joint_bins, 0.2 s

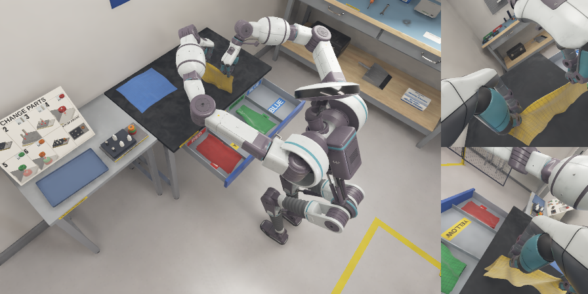R joints 134 45 -85 97 120 -70 -39, 728 -83 994, 0 0 -100, 0 100 0, 0, tips 19 51 153, 29 65 156, 5 56 152. L joints 131 15 -81 56 116 -75 -49, 897 -78 991, 0 -1 -100, -1 100 -1, 0, tips 21 -40 152, 31 -57 153, 7 -54 151. Torso joints 279. Base. Camera -5 928 2158, 31 -44 -84, -75 -66 7

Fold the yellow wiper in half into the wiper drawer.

125 128 128 130 125 131 128 0 128 128 128 128 128 128 128 128 128 125 128 129 129 127 129 125 0 128 128 128 128 128 128 128 128 128 128 128 128 128
